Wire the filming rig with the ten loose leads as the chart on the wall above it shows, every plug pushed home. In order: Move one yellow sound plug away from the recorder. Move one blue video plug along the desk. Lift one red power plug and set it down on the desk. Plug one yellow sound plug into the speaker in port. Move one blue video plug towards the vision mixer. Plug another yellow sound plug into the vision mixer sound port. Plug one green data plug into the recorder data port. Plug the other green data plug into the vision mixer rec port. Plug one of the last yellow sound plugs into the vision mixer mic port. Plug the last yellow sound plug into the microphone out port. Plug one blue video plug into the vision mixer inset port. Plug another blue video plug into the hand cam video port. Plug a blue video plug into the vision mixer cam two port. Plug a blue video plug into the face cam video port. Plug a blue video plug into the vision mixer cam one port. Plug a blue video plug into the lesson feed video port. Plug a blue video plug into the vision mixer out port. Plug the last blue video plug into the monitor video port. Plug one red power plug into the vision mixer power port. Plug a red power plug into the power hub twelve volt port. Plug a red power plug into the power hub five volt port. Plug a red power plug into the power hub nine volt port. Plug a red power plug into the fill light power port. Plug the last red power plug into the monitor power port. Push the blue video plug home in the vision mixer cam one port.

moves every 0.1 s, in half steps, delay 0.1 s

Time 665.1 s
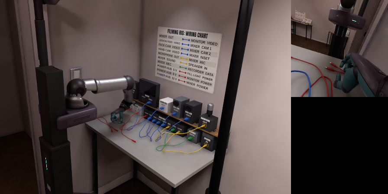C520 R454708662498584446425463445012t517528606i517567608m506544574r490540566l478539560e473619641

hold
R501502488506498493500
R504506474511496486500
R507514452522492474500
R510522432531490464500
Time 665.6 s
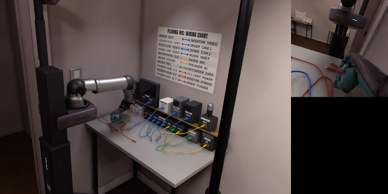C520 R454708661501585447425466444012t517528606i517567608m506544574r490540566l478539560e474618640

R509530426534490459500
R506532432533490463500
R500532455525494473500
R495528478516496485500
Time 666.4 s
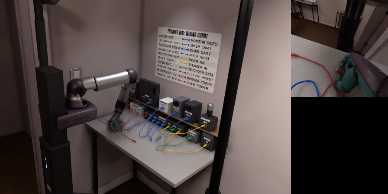C520 R456716650527591468424499435012t517528606i518566607m506544574r490540566l478539560e478605632

Ri498500501
Ri498500502
hold
Ri498500502
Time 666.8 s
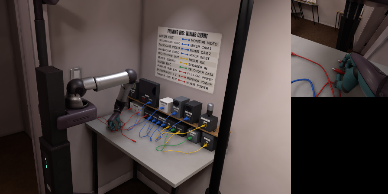C520 R454716652526591467425498434012t517528606i518565607m506544574r490540566l478539560e478606633

Ri498500502
hold
hold
R500510500t500505500i500496501
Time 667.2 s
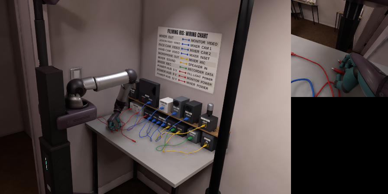C520 R454715652526591467425498434011t517528606i518565608m506544574r490540566l478539560e478606633

R500506500i500496500
R500504500i500496500
R498502500t500502500i500496500
Rt500502500i500496501
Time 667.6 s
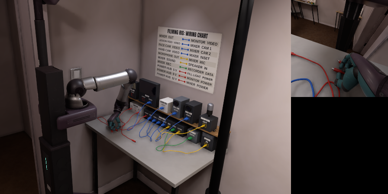C520 R454716652526591468424498434005t517533606i518561607m506544574r490540566l478539560e478606633

Rt500499500i500496501
Rt500496500i500496501
Rt500496500i500496500
R500500498500500498500i500496500
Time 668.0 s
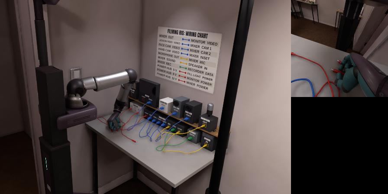C520 R454716652527591468424499435003t517531606i519555608m506544574r490540566l478539560e478606633

Rt501507498i501496497m500500499r500500499l501500499
Rt502518492i503488491m500500497r500500497l501500498
Rt503527484i505480483l501500497
Rt504529479i506476479m500500497r500500497
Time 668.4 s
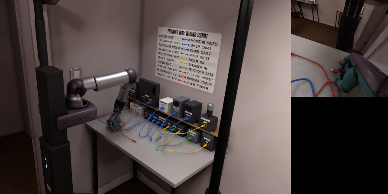C520 R454716652528591468424500435001t518532607i519553607m506544572r490540564l479539558e477606633

R499502498t504530477i506476481m500500497r500500497l501500497
Rt504526481i505481486m500500497r500500497
Rt503523484i505480485m500500497r500500497l500500498
R500504498t503524483i505479484m500500497r500500497l500500498
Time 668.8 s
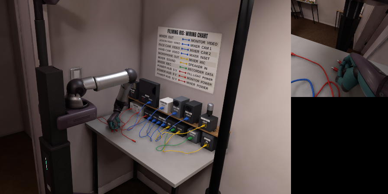C520 R454715652528591468424500435000t519540604i520548604m506544569r490540561l480539555e477605633

R500504498t504525482i505479483m500500497l500500498
R500504498m500500497r500501498l500501498
Rt504526481m500500497r500501498
Rl500501499
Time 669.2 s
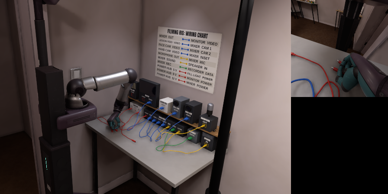C520 R454715652528591468424500435000t519540604i520548605m506544565r490541558l479540552e477605633

Rm500501498r499501499l500501499
Ri505479482
Rr499501499l500501499
Rr500501499
R499500498r500502499
R499492498
R499482496500492500500
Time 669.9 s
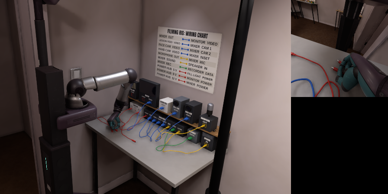C520 R454715652528591468424500435000t518540604i520548605m506545563r490542556l478541551e477605633

R497470495502478500500t504526480
R496468493503456503500t504524482i505480483
R494478492501456502500t504522484i505481485
R495488495501468502500t504521485i504482486m500500501r500500501l500500501
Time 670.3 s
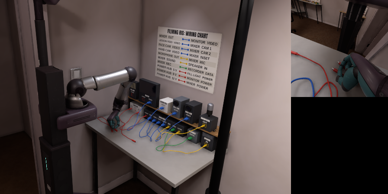C520 R454712652530591472431500428000t517541605i520549606m506545563r490543556l478541551e477602634

Rr500499501
Rt504520485i504483486
Rt503517488i503486489m500501498r500501498l500501498
Rt503514490i503489491r500501498
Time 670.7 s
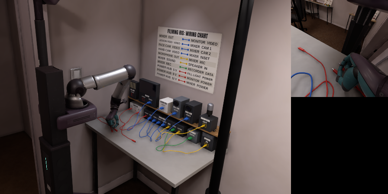C520 R454711652533591476441500419000t517541605i520548606m506545563r490542557l478541552e475600635

Rt502511491i503491492m500501497r500501498
Rt502508494i502495495m500501498r500501498l500501498
R499500498500496500500t501503497i502499499m500501498
R499500496502484500500t500498500i500503502m500501498r499501498
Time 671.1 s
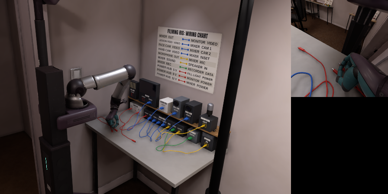C520 R454711652533591477441500419000t517540604i520549605m506547560r490544554l477543549e475600635

R497500493501466502500t500497500i501504502m500499502r500500501l501499502
R496498491503440505500t500497500m500498504r500499503l501498504
R493498486503418507500t501506496i501495496m500498507r500498505l501498505
R493500484502402509500t503518489i503484488
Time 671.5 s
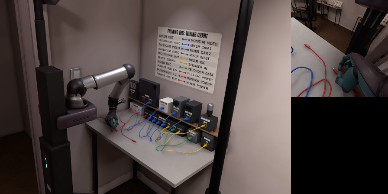C520 R453711651535592484459500409000t517537604i521553607m506545562r490543556l478542551e474598637

R493500484500394508500t500496502i498504502m500499505r500499504l501499503
R493500484500390508500t500498503i498503503m500499509r500498508l501498507
R493502486498394508500e471476528
R494508488498406508500m500500505e478486522
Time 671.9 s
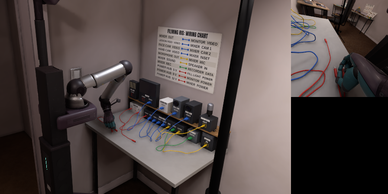C520 R453711650534594505514500401000t517538605i520553607m506543571r490540563l479539557e469594642

R494516488497426505500t500502500i500499500e485500519
R496526491499452504500t500503500
R496530493500474502500i499501500
R497526495t500503500
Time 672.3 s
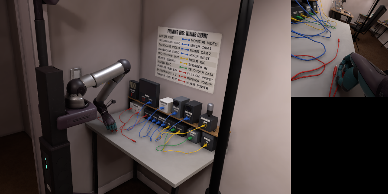C520 R452714649527595516550500413000t517540606i520553608m506543574r490540566l479539560e466593645

R495518495t502509494i502490494m500500498r500500498l500500498
R490510491t504519486i505480485m500500497r500500497
R481504485t505524479i507476478m500500497r500500497l501500497
R470502479i506477480m500500497r500500497l501501497
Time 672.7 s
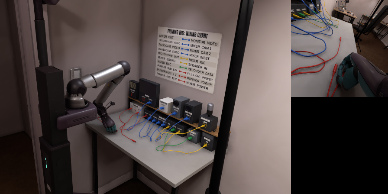C520 R451717648526595517553500415000t518542605i519551607m506543572r490540564l478539558e466596647

R465500475t505524480m500500497r500500497
R465498475t505525480i506476479m500500497r500500497l501501498
R472494479t505525479m500500497r500500497l500500498
R488480489500504500500i506475478m500500497l500500498
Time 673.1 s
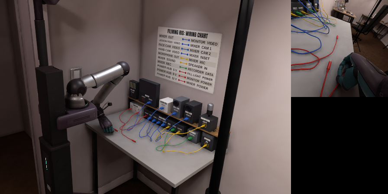C520 R446717645526595517553500415000t518543605i519551607m507544568r490540561l479540555e464597649

R502468499500508500500t505525478m500500497r500501497l500500498
R511456507500512500500m500500497l500501498
R513456507500512500500r500501498l500501498
R509468506i506475477m500501498r500501499
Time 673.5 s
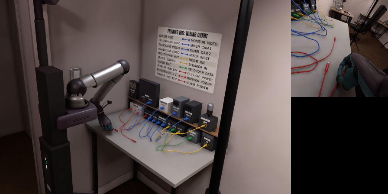C520 R445712645527595515549500413000t518543605i519552608m507544565r490541558l479540552e464594648

Rt505522481i506478480m500501498r500501498l500501498
Rt504518485i505481484m500501497r500501497l500501498
Rt503515488i504485488
Rt502510492i503489492m500501497r499501498l500501498
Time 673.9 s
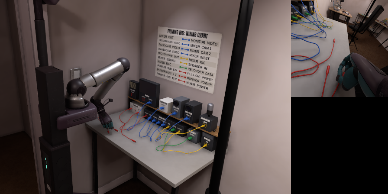C520 R446709646527595515547500412000t518543605i519551607m507545562r490542555l478542550e465590646

Rt501505495i502494495r499501498
R500498498500504500500t501503496i502496496
R501490502500514500500t500497499i500503499m500499503r500499502l501498502
R502482509500530498500t499488501i497512501m500498507r500498506l502497505
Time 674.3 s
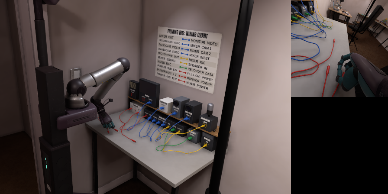C520 R446709646528595514546500411000t518541604i522551606m507546559r490543553l478543548e465590646

R506468520501556496500t499483503i497517502m500498510r500498511l501497508e516490475
R508462529501580494500i498514502r500499507e522492468
R512462538502602492500t500494501i498507501m500500506l500499504e529500464
R513472542500614492500m499500505r500500502
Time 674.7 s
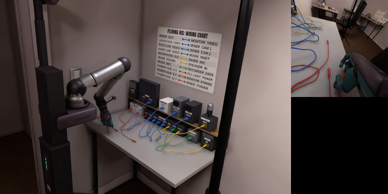C520 R448705649533594506518500402015t517525607i519568608m507543569r490540563l479539556e467589643

R516486547500622492500t500501500i499499500r500500502l500500502
R516498547498622491500t500501500r500500502
R516510545497616493500t500501500r500500502
R515514541497604495500t500501500i500499500l501500501
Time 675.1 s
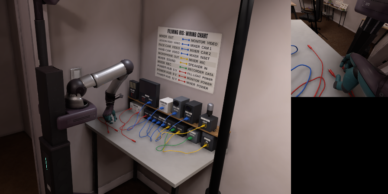C520 R450702655534593483455500411014t517526607i518567608m506543574r490540565l478539558e471592638

R513516532497582495500t500501500
R511512521499558498500t500501500
R506508510499534498500t500502500i500499500
hold
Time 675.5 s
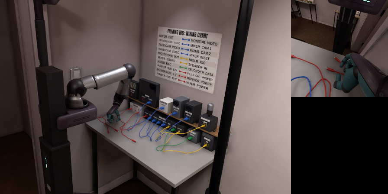C520 R452705660525591468422500438013t517527607i518567608m506543574r490540566l479539559e475598635

R500502500
hold
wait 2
R502504492502498500500
R504510482502494500500
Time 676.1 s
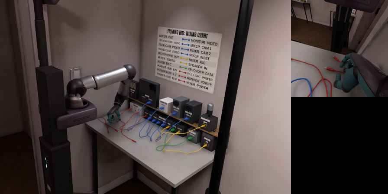C520 R452705660524591467419500442011t517528607i518566608m506543574r490540566l479539559e475599635

R507524469500488500500
R510534457500484500500
R509542455500484502500
R510544459500486500500
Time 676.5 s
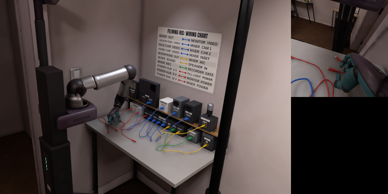C520 R453708657525591468422500438011t517528607i518566608m506543574r490540566l479539559e476600634

R504540472500490500500
R502534482
R502526492
R501518496
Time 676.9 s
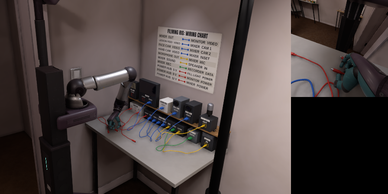C520 R454715652527591470426500433011t517528607i518566608m506543574r490540566l479539559e477603634

hold
hold
hold
hold
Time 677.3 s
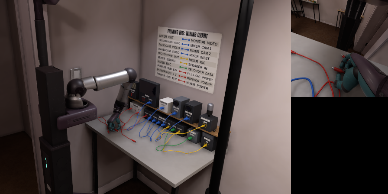C520 R454717652527591470426500433011t517528607i518566608m506543574r490540566l479539559e477605634

Rt500504500i500495500
hold
Ri500494500
Ri501494499
Rt500503499i501494499
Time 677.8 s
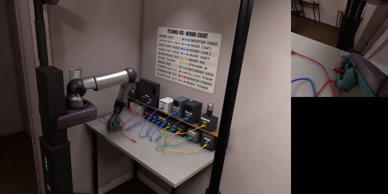C520 R454717652527591470426500433006t517531607i518561608m506543574r490540566l479539559e477605634

Rt500499500i501494500
Rt500497500i500495500
Ri500495500
R500500498i501495499
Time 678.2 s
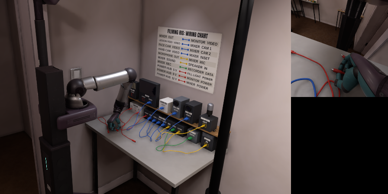C520 R454717651527591470426500433004t517530607i519555608m506543574r490540566l479539559e477605634

R500502498i501495499
Rt500501499i500499499
Rt501511496i502491494m500501499r500500499l500501499
Rt502521490i504483487m501500497r500500497l500500498
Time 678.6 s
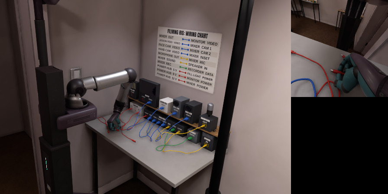C520 R454717651527591470426500433003t518530606i519552608m506543574r490540566l479539559e477605634

Rt504529482i506476478l501500497
R499502498t504529481i507475477m500500497r500500497l501500497
Rt503528480i507474476m500500497r500500497
R499502498m500500497r500500497l500500498
